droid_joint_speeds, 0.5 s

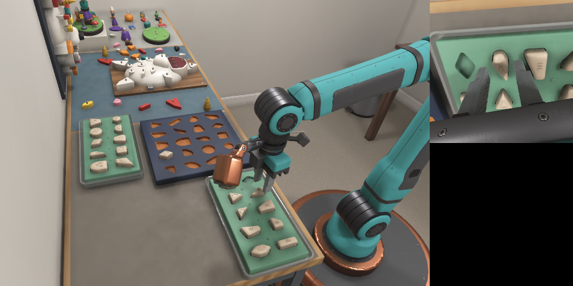R joints 1 -15 119 0 76 -11, 495 -4 73, 0 0 -100, -18 98 0, 32. Base. Camera 824 493 673, -27 -72 -64, -95 31 6

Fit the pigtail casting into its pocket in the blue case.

[0.01, 0.02, 0.09, 0.00, -0.11, -0.01, 0.71, 0.000, 0.000, 0.000]
